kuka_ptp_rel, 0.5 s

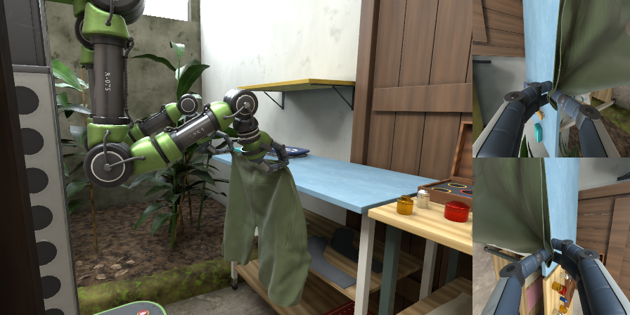R joints 13 -11 131 7 -101 -19, 510 -263 907, 86 12 -50, 49 7 87, 0, tips 0 -7 146, 12 6 147, -12 4 147. L joints -25 -8 128 -6 -101 15, 511 74 907, 86 -12 -50, -49 7 -87, 0, tips 0 6 147, 12 -6 148, -12 -7 148. Torso joints 576. Base. Camera -25 -926 1073, 49 85 -18, 87 -50 0

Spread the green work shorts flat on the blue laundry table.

R: PTP_REL {A1 0.11, A2 0.24, A3 0.59, A4 0.06, A5 -0.83, A6 0.01}
L: PTP_REL {A1 -0.01, A2 0.29, A3 0.53, A4 -0.03, A5 -0.81, A6 -0.07}
SET_torso({t1 -14.5})
